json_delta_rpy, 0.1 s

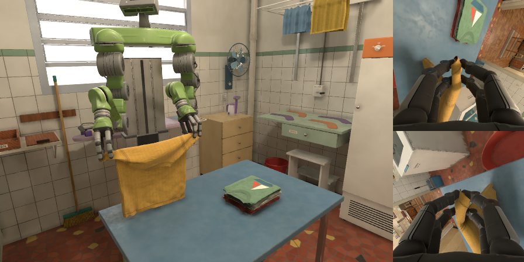R 442 -321 284, 59 -11 -80, -77 24 -59, 0, tips 19 -3 147, 18 12 148, -18 11 147, -18 -5 147. L 387 87 284, 59 10 -80, 75 31 59, 0, tips 19 8 147, 18 -7 148, -18 -8 148, -18 8 148. Base. Camera 1343 -435 599, -84 47 -26, 49 87 -2

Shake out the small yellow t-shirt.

{"right": {"position": {"x": 10.7, "y": 1.1, "z": -7.3}, "rotation": {"roll": 0.0, "pitch": -0.3, "yaw": 0.0}}, "left": {"position": {"x": 10.7, "y": 1.4, "z": -7.6}, "rotation": {"roll": 0.0, "pitch": -0.2, "yaw": 0.0}}}
